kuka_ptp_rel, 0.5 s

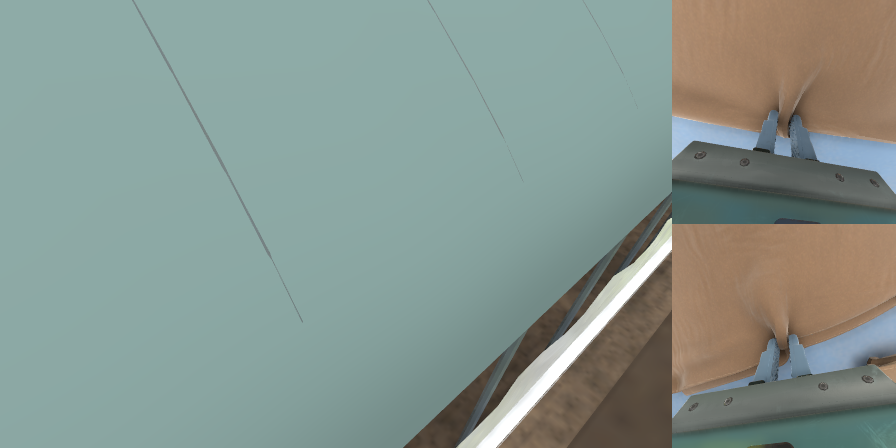R joints 92 -9 -97 62 99 -73 -20, 471 159 17, 0 21 -98, 100 -1 0, 16. L joints 93 66 -96 92 91 -86 -65, 476 393 17, 2 0 -100, -100 1 -2, 18. Torso joints 262. Base. Camera 1295 -661 1065, -57 49 -66, 64 77 2

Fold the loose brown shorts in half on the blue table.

R: PTP_REL {A1 -0.06, A2 0.25, A3 0.10, A4 0.23, A5 0.04, A6 0.14, A7 0.04}
R: GRIP(12.5)
L: PTP_REL {A1 -0.06, A2 -0.05, A3 0.07, A4 -0.04, A5 0.03, A6 0.00, A7 0.21}
L: GRIP(13.5)
